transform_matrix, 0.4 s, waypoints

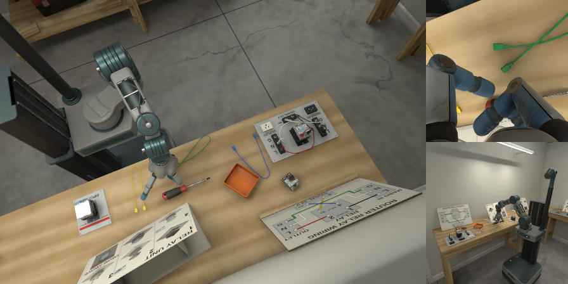R 220 -352 901, -11 -5 -99, 47 -88 0, 15, tips 0 -17 128, -24 0 98, 0 17 127, -126 0 136. Base. Camera 346 -740 1996, 8 38 -92, 92 -38 -7
matrix: 0.877 0.469 -0.105 0.220 0.465 -0.883 -0.054 -0.352 -0.118 -0.002 -0.993 0.901; gripper: 0.015; thumb: 0.000 -0.017 0.128; index: -0.024 0.000 0.098; middle: 0.000 0.017 0.127; ring: -0.126 0.000 0.136
base: 0.000 0.000 0.000

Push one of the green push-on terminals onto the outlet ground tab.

matrix: 0.802 0.588 -0.102 0.233 0.584 -0.809 -0.072 -0.344 -0.125 -0.002 -0.992 0.865; index: -0.023 0.000 0.099
